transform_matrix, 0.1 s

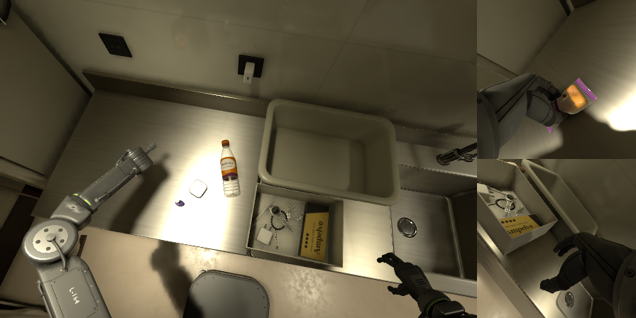R 356 -397 972, 0 0 -100, 96 27 0, 58, tips 13 4 104, 20 74 105, 5 74 105, -9 34 55, -18 32 50. L 576 470 814, -1 0 -100, -20 -98 0, 20, tips 13 -21 104, 20 -55 105, 5 -54 105, -8 -34 54, -18 -33 48. Base. Camera 333 52 1666, 38 2 -92, 17 -98 5
right matrix: -0.266 0.964 0.003 0.356 0.964 0.266 0.000 -0.397 -0.001 0.003 -1.000 0.972; gripper: 0.058; thumb: 0.013 0.004 0.104; index: 0.020 0.074 0.105; middle: 0.005 0.074 0.105; ring: -0.009 0.034 0.055; little: -0.018 0.032 0.050
left matrix: 0.980 -0.201 -0.006 0.576 -0.201 -0.980 0.001 0.470 -0.006 0.000 -1.000 0.814; gripper: 0.020; thumb: 0.013 -0.021 0.104; index: 0.020 -0.055 0.105; middle: 0.005 -0.054 0.105; ring: -0.008 -0.034 0.054; little: -0.018 -0.033 0.048
base: 0.000 0.000 0.000

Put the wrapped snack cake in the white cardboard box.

right gripper: 0.059; thumb: 0.013 0.003 0.104; index: 0.020 0.075 0.105; middle: 0.005 0.075 0.105
left matrix: 0.976 -0.218 -0.001 0.576 -0.218 -0.976 -0.005 0.468 0.000 0.005 -1.000 0.829; gripper: 0.017; thumb: 0.013 -0.024 0.104; index: 0.020 -0.053 0.105; middle: 0.005 -0.053 0.104; little: -0.017 -0.033 0.048
